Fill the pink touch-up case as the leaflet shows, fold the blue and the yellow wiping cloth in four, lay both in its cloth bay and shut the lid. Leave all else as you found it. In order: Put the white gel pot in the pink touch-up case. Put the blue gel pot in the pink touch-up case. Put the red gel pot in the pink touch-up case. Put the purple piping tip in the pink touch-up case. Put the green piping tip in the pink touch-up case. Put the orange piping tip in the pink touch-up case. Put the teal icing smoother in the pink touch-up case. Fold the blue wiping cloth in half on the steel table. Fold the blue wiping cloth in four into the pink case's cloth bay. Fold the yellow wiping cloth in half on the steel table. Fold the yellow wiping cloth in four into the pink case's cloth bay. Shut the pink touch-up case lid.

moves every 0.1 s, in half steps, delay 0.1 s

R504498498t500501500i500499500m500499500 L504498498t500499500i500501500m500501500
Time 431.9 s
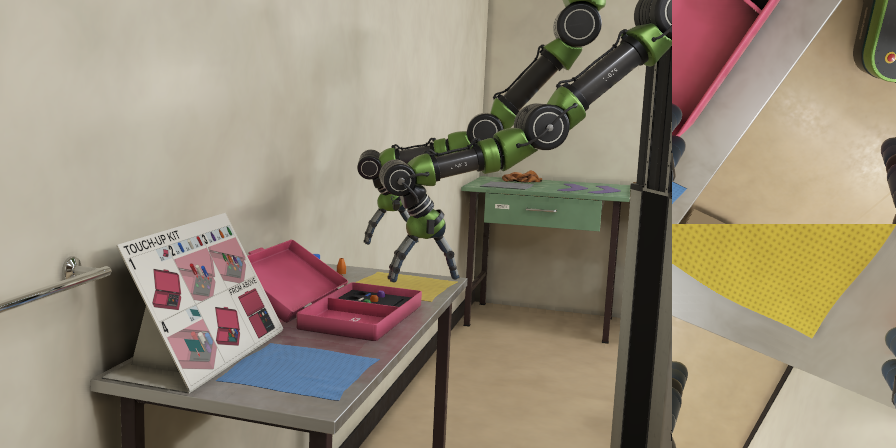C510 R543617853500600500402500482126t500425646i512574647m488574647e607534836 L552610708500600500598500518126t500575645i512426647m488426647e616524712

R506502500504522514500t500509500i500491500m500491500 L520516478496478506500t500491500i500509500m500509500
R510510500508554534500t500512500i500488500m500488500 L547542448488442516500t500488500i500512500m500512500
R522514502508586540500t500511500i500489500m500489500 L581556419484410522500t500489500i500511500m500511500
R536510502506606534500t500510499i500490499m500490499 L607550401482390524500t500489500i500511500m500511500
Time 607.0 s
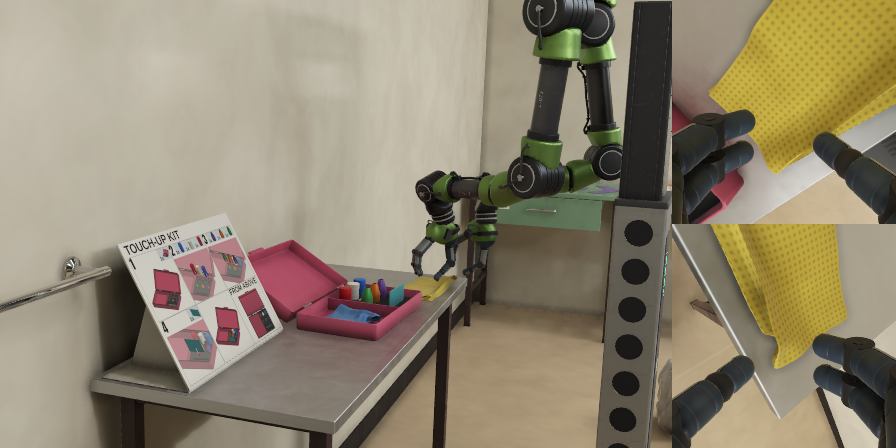C510 R590629823454585526435447555038t500472646i512527647m488527647e689552820 L564628795476596488589527538039t500528645i512473647m488473647e615553729

R463496460465576505500 L470496565497410461500
R455496453459588504500 L467498564497410461500
R453498450456594504500 L469498563498410462500
R452496448456596504500 L471498559498412462500
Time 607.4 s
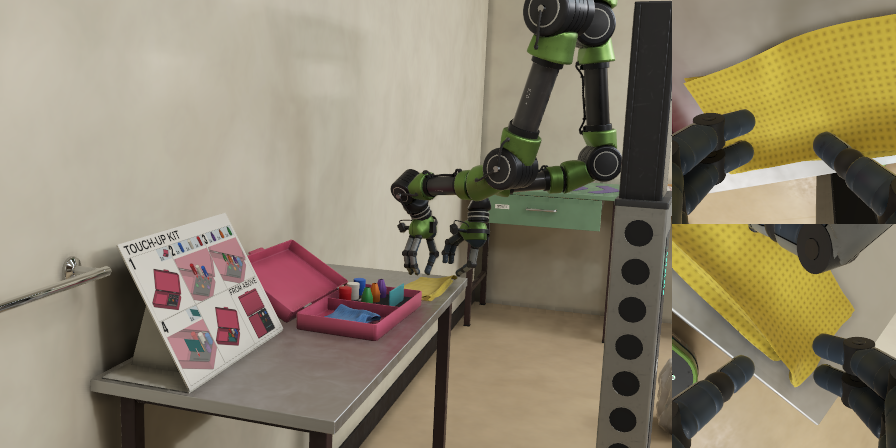C510 R584628817463589528467460585038t500472646i512527647m488527647e683553820 L559628805504598481565512575039t500528645i512473647m488473647e602549741

R455498449456596504500 L480496545499434474500
R453496450456596506500 L489496527500460483500
R453498450456596506500
R454496452457592505500
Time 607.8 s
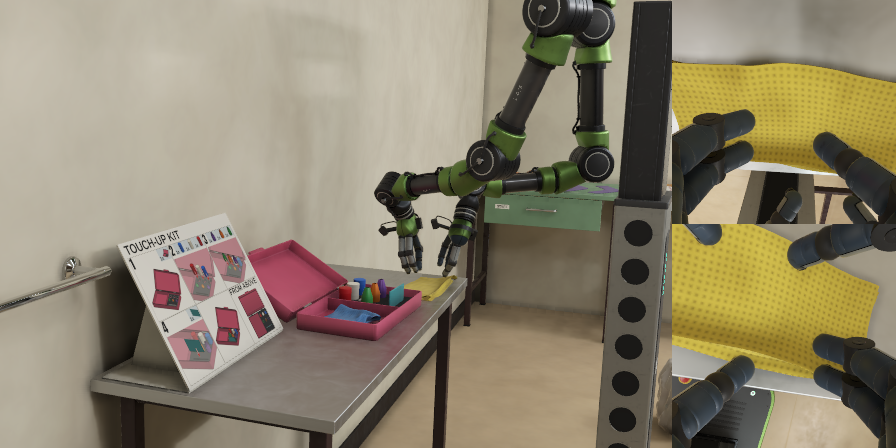C510 R577628809475594523516481597038t500472646i512527647m488527647e678554820 L557628811521596484542506590039t500528645i512473647m488473647e596546746

R467496462466570504500
R481498477
hold
R498500494497506502500
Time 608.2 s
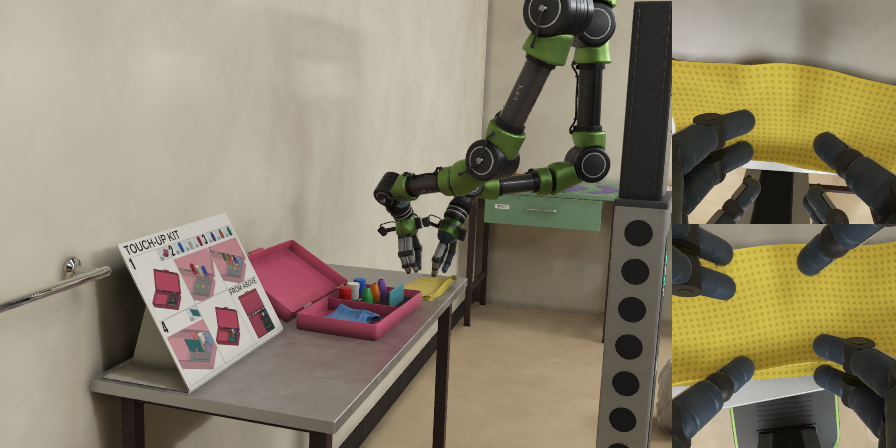C510 R572628805479597516545495589038t500472646i512527647m488527647e676554820 L557628811522596484541505591039t500528645i512473647m488473647e596546746

hold
R502500499
R503500500 L502500499
R510518498498500497500 L502516499502500503500
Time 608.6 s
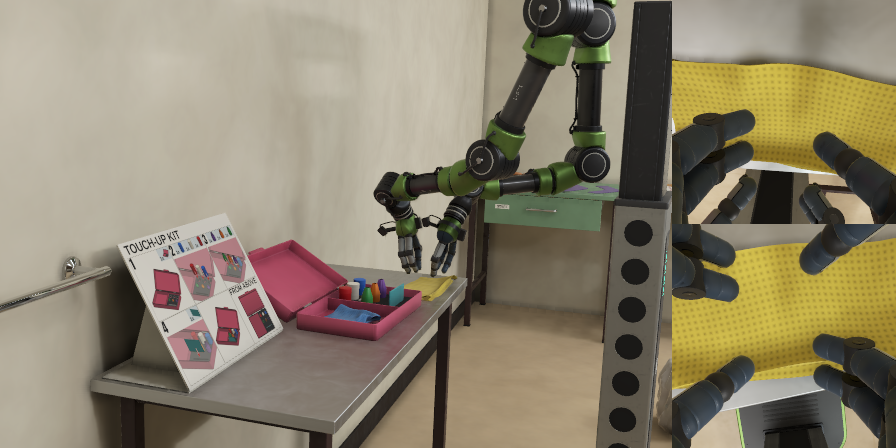C510 R572628804479597515545496589038t500472646i512527647m488527647e676554820 L557628811522596484542505591039t500528645i512473647m488473647e596546746

R518540495494500492500 L503536500505502507500
R518556495 L504552499506502508500
R512558496 L504558499506502508500
R508548497 L503550500
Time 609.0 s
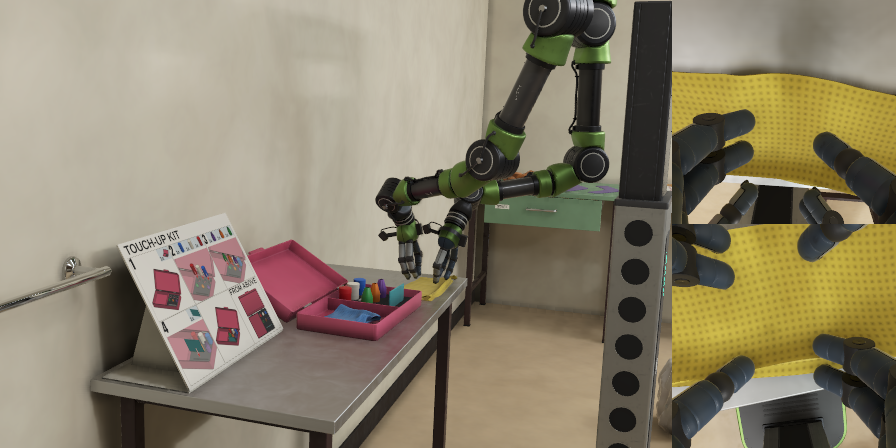C510 R575635804482598513545496589038t500472646i512527647m488527647e675554820 L557635811519597486542505591039t500528645i512473647m488473647e596546746

R503536498 L503540500
R503522498 L503524500
L502512499501500502500
hold
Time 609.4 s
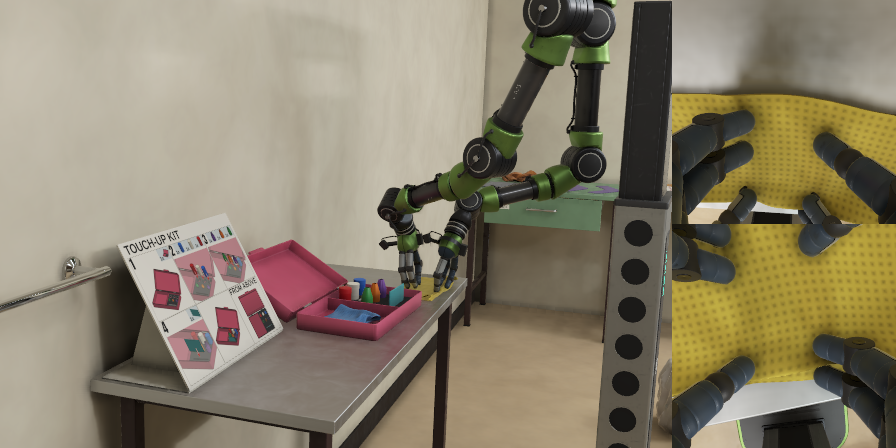C510 R575639804482598513545496589038t500472646i512527647m488527647e673554820 L557639812517598487542505591038t500528645i512473646m488473647e594545748

R502504499499500498500
hold
Lt500500501
Rt500503500i500497500m500496500 Lt500498501i500503501m500503500
